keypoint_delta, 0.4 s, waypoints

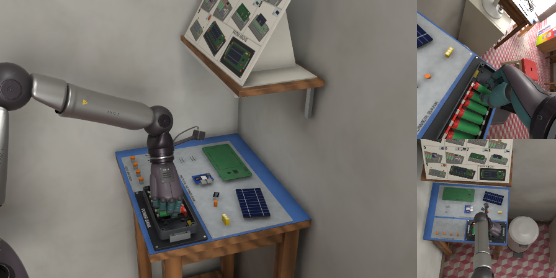R -92 732 998, -8 97 23, 29 24 -93, 7, tips 16 31 124, 16 60 126, 7 45 63, -10 43 56, -22 42 51. Base. Camera 771, 0 47 89, 100 0 0

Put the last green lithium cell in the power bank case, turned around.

R500501501497499505501502492t500496500i500505500m500500500r500500500l500500501
